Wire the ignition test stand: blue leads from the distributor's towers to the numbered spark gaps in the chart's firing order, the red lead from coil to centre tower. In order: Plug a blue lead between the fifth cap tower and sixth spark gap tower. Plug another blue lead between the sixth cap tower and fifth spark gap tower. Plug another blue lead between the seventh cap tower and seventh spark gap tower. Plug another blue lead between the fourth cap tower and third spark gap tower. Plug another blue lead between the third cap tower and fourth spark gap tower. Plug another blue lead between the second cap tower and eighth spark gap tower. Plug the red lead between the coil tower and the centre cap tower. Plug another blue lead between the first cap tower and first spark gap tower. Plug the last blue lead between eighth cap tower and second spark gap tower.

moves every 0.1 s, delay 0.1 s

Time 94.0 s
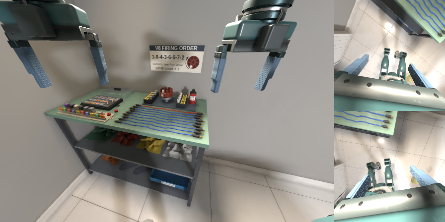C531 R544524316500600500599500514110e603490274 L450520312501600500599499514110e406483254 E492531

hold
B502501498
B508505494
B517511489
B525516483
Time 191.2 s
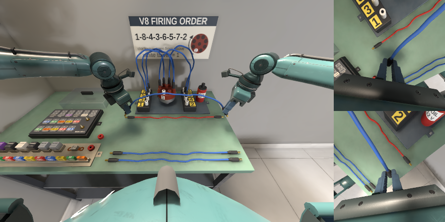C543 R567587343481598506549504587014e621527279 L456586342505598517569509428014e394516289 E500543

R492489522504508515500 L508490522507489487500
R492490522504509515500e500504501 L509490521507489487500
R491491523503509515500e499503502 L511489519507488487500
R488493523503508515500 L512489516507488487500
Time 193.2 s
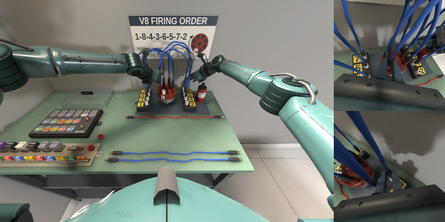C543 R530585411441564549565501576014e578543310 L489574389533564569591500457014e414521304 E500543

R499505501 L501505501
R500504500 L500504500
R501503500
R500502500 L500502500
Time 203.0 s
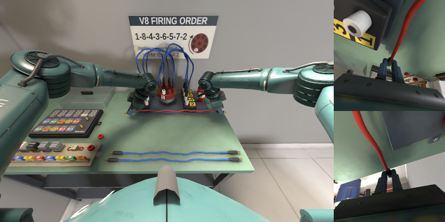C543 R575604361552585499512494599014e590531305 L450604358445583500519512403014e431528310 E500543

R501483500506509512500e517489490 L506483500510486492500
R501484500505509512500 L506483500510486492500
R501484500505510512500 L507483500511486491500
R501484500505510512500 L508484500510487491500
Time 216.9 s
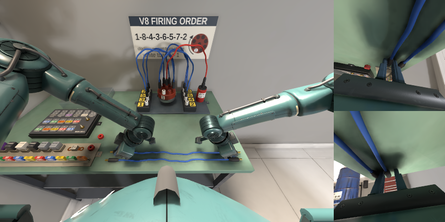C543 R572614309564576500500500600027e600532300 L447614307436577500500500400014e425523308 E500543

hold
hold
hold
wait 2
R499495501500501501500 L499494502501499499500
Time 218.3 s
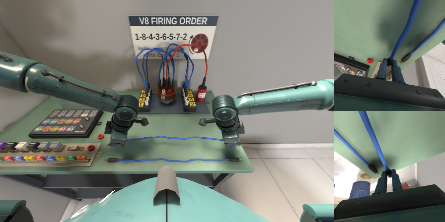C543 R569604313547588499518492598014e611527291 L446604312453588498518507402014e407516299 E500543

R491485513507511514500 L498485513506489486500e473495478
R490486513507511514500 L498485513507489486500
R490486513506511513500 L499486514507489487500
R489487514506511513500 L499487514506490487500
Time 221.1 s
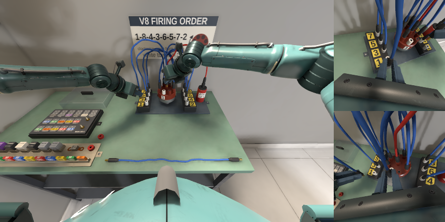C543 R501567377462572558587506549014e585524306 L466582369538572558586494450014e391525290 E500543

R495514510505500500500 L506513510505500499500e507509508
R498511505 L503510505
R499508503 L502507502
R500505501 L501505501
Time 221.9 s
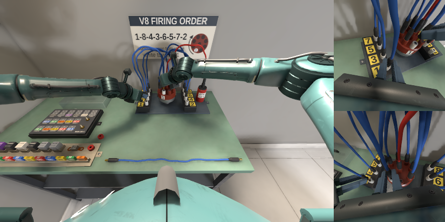C543 R497575384462564567587500550014e581529309 L470590376539564566586500450014e394530294 E500543

R500501500
hold
hold
hold
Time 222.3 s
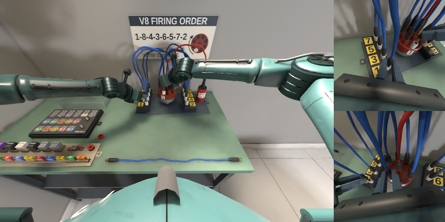C543 R497576384462564567587500550014e581529309 L470590376539564566586500450014e394530294 E500543

R499502499 L502502499
R499503498501500500500 L503504499500500501500
R499504499
R500503500 L500502500
R500504500e499499500 L500504500
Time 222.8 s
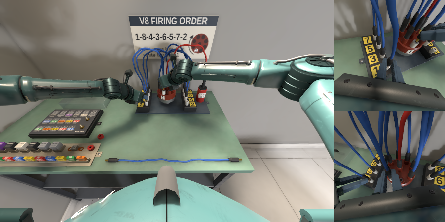C543 R496577384462564567587500550014e581530309 L471591375538564566586501450014e395531294 E500543

R500507500 L500507500
R500510500 L500510500
R500516500498500499500 L500516500498500501500
R500523499496500498500 L500519499497500502500
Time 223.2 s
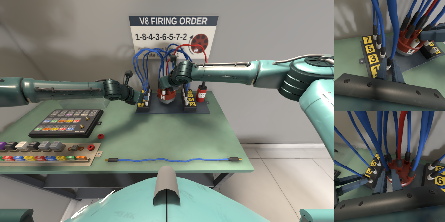C543 R496578384462563568587499549014e581530309 L470592376538564567586501450014e395533295 E500543

R501526499495500498500 L499521498496500502500
R501521497493499497500 L498522497494500503500
R502524496491500496500 L497524496491500504500
R502524495492500496500 L497524495491500505500
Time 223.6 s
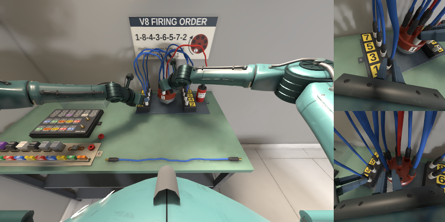C543 R496581385462565566587500550014e580532310 L470595377538564566586501450014e395534296 E500543

R503524495 L497525495
R503524495495500497500 L497525495495500502500e502504502
R502523495498500498500 L497523495498500500500e499508500
R501516497498500499500e501502500 L498516497498500501500e499503499
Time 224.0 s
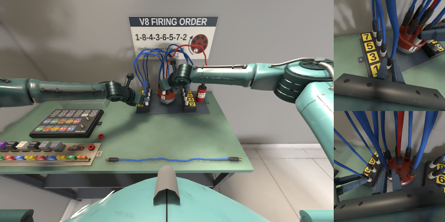C543 R497581385462565566587500550014e580532310 L470595377538565566586501449014e396533296 E500543

R501509499497500499500e499497500 L499509498498500501500
R500504500498500499500 L500504499498500500500
R500500500499500500500 L500500500499500500500
R500499500 L500499500
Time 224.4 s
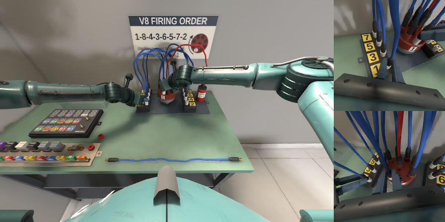C543 R497581384462563567587500550014e581531309 L470595376538564567586501449014e395534295 E500543

hold
hold
R499499500
R499500500500500500510 L500500500500500500510
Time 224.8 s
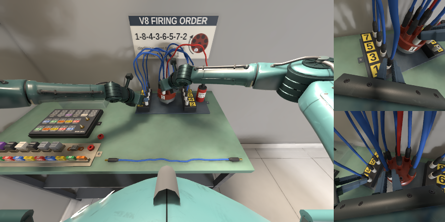C543 R497581384462564567587500550014e581531309 L470595375538564566586501449014e395533295 E500543

R499500500501500500505 L500500500500500500505
R500500500
R501501500500500500500
R501500499 L500500499
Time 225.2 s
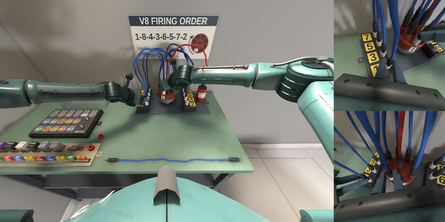C543 R496581384462563567587500550019e581531309 L470595376538564566586501449019e395533295 E500543

R504495494 L497495494
R508490488 L493490488
R512489481498498497500 L490488482499501502500
R515490476496496494500 L490490479497503506500
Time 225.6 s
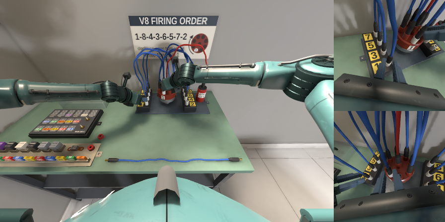C543 R499578380462564567587500550019e584530308 L469592372538565566586501449019e393532293 E500543

R518493473495494490500 L490491478495505510500e497474491
R521496471493493487508e513479489 L491493477493507513508e500472493
R522499470492492486500e512480489 L491495476492508514500e502476494
R523502470492491485500 L491497475491508514500
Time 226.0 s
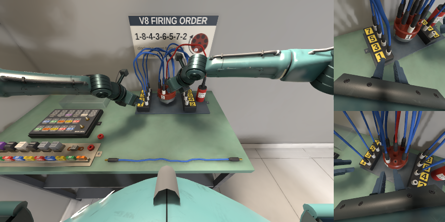C543 R507575368467575558581491558026e590522304 L464588362533575557581509442027e390523288 E500543

R523504470492491485500 L492499474491508514500
R523505471491492485500 L492500474492508514500
R523506472491492485500 L492501474492508515500
R524507472492491486500 L493501475492508515500
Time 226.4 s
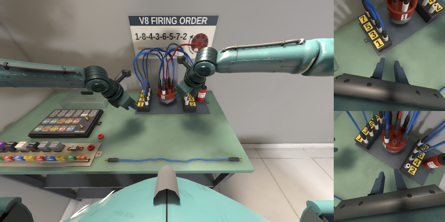C543 R516576357477586546571483568027e595517299 L461587352524586546572516432027e391516286 E500543

R524508472492491486500e508491492 L494502475492508514500
R524508472492492486500 L493502475492508514500e504497503
R523508472492492485500 L493503474492507514500
R524509473492492485500 L493504475492507514500
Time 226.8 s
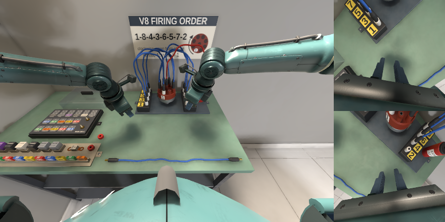C543 R527580343493595532556477580027e599514296 L458588340507595531557522421027e393512286 E500543

R524509473492492486500 L494504475492508514500
R524510473492492486500 L494504475491508514500
R524510473492492485500 L493505474491508514500
R524510474492492485500 L493506475492508514500
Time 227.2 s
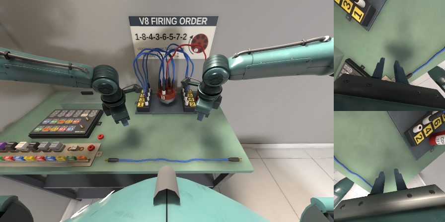C543 R538584331510597521540477589027e600512294 L455590329490598519542522412027e397510289 E500543

R524511474492492486500 L493506475492507514500
R524512474492492486500e498497499 L494506475492507514500e519492509
R524512474492492486500e497497500 L494507475492508514500e521493510
R524512475492492486500e496499502 L493508475492508514500e521496511
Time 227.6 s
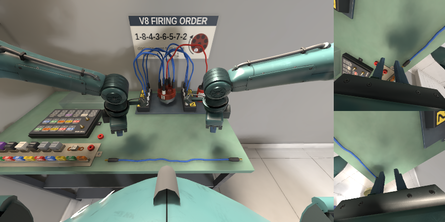C543 R548589320529595512524481595027e600511294 L453592318471595510527518405027e403506292 E500543

R524513475492492486500 L492509476492508514500
R524514476492492485500 L493509477492508514500
R524515476492491485500 L493510477492507514500
R523516478492492486500 L492512478492507514500
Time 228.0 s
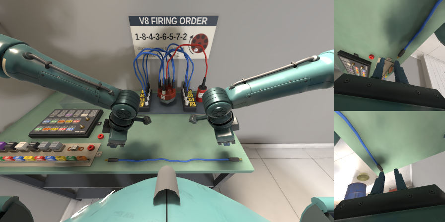C543 R559595309548588506508489599027e599512295 L450596307452588504512511401027e413506297 E500543

R521515481493493488500 L492512482493507512500
R518513485494494490500 L493511486494506510500
R513512490496496493500 L494510490496504507500
R509510494497497495500 L495509494497502505500
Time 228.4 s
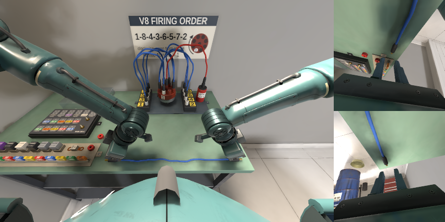C543 R567601302562579503497498600027e596515298 L446601300438579501501502400027e422509303 E500543

R506508497 L496507497
R504506498 L498506498e498507502
L499503499e497506501
L500501500500501500500e498503501
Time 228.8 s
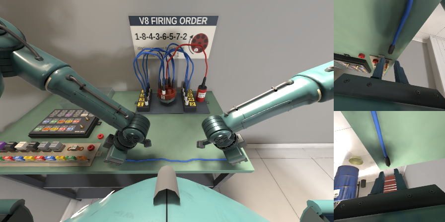C543 R570604300564577503495500600027e595518300 L445604298436577500500500400027e424512305 E500543

hold
hold
R500507501500503500500 L501506501
R500513501500505499500 L501513501e499515505
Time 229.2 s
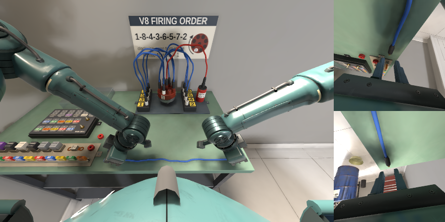C543 R570605300564577503496500600027e596518300 L445604298436577500499500400027e424513305 E500543

R500516501 L501516501e495523506
R499515500 L500516501e496520505
R499513500e503516503 L500514500
R500511500e507517501 L500511500
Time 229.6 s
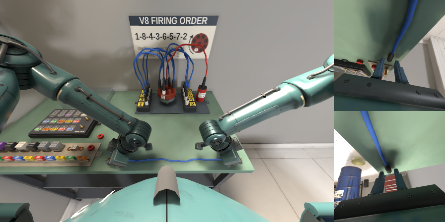C543 R570611300565576500499500600027e594522302 L445611299436577500500500400027e423521307 E500543

R500507500e502509501 L501507500
R500503500e499502501 L500503500
Re501500500 L500501500
hold
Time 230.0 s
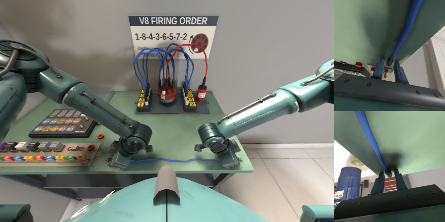C543 R570614300565576500499500600027e595527303 L445614299436576500499500400027e424523308 E500543

hold
R500500500500500500473 L500500500500500499473
hold
hold
